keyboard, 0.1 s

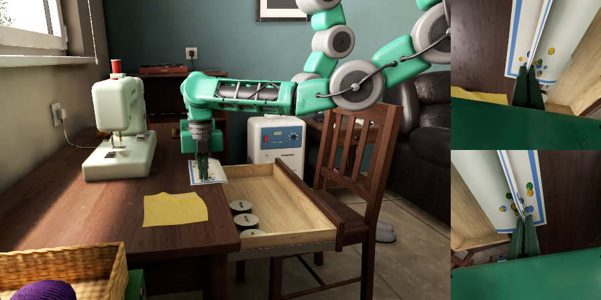R -94 329 995, 0 100 -1, -99 0 -14, 2. L -68 329 821, 0 100 0, 99 0 14, 2. Base. Camera 436, -1 28 96, 100 2 0

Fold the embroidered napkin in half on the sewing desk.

R> r1 z14 L> r1 z14
